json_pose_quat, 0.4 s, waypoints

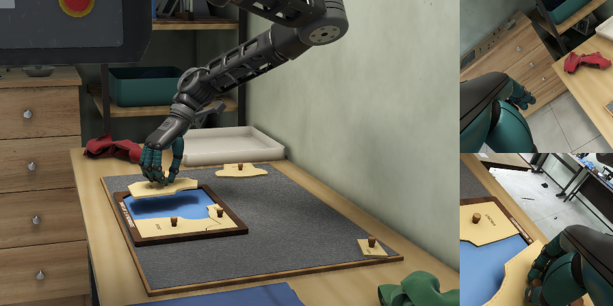R 337 -264 76, -3 0 -100, -42 91 1, 6, tips 16 39 123, 22 60 124, 4 59 122, -12 69 122. L 460 -4 332, 0 0 -100, -100 0 0, 96, tips 15 12 123, 21 -106 124, 4 -106 125, -13 -107 122. Base. Camera -971 -9 478, 93 -29 -25, -29 -96 1
{"right": {"position": [0.337, -0.264, 0.076], "rotation": [0.014, 0.215, -0.977, -0.003], "gripper": 0.006, "thumb": [0.016, 0.039, 0.123], "index": [0.022, 0.060, 0.124], "middle": [0.004, 0.059, 0.122], "ring": [-0.012, 0.069, 0.122]}, "left": {"position": [0.460, -0.004, 0.332], "rotation": [0.001, -0.707, 0.707, 0.000], "gripper": 0.096, "thumb": [0.015, 0.012, 0.123], "index": [0.021, -0.106, 0.124], "middle": [0.004, -0.106, 0.125], "ring": [-0.013, -0.107, 0.122]}, "base": [0.000, 0.000, 0.000]}

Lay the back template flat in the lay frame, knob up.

{"right": {"position": [0.365, -0.258, 0.063], "rotation": [0.014, 0.210, -0.978, -0.003], "gripper": 0.000, "thumb": [0.015, 0.044, 0.122], "index": [0.021, 0.057, 0.122], "middle": [0.005, 0.056, 0.120], "ring": [-0.013, 0.069, 0.122]}, "left": {"rotation": [0.000, -0.707, 0.707, 0.000]}}
